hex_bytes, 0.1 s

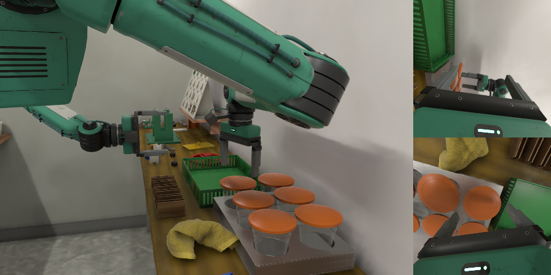R 90 292 870, 0 100 1, -62 -1 78, 110. L -131 222 981, 98 -1 22, 0 -100 -1, 110. Base. Camera 452, 0 23 97, 100 0 0

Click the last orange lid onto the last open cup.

8807D771E800800800000800800800800800800010800800800
